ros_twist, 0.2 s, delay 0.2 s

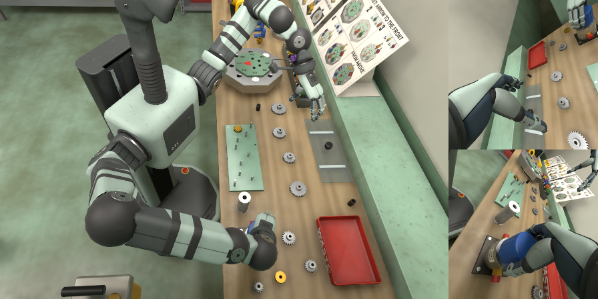R 484 -118 100, 0 -1 -100, -18 98 -1, 71, tips 13 -3 105, 17 81 105, 3 81 105, -10 82 102. L 421 253 244, 0 -2 -100, -94 34 -1, 81, tips 13 10 103, 18 -89 104, 3 -89 105, -11 -90 102. Base. Camera 504 -369 845, -28 49 -83, 84 54 4

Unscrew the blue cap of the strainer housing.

right_twist: {linear: {x: 0.005, y: 0.003, z: 0.000}, angular: {x: 0.01, y: -0.01, z: -2.20}}
right_gripper: {position: 0.071}
right_thumb: {thumb_x: 0.000, thumb_y: 0.000, thumb_z: 0.000}
right_index: {index_x: 0.000, index_y: 0.000, index_z: 0.000}
right_middle: {middle_x: 0.000, middle_y: 0.000, middle_z: 0.000}
right_ring: {ring_x: 0.000, ring_y: 0.000, ring_z: 0.000}
left_twist: {linear: {x: 0.000, y: 0.000, z: 0.000}, angular: {x: 0.00, y: 0.00, z: 0.00}}
left_gripper: {position: 0.081}
left_thumb: {thumb_x: 0.000, thumb_y: 0.000, thumb_z: 0.000}
left_index: {index_x: 0.000, index_y: 0.000, index_z: 0.000}
left_middle: {middle_x: 0.000, middle_y: 0.000, middle_z: 0.000}
left_ring: {ring_x: 0.000, ring_y: 0.000, ring_z: 0.000}
cmd_vel: {linear: {x: 0.000, y: 0.000}, angular: {z: 0.00}}
